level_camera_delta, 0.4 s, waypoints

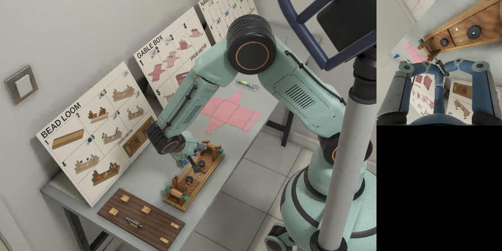R 11 950 838, 32 80 51, -95 31 11, 6, tips 0 -7 132, 17 9 132, -6 3 132. Base. Camera 1070, 0 71 71, 100 0 0

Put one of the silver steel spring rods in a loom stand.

R557501558525500484494t500504497i493496496m506497496 B500500500
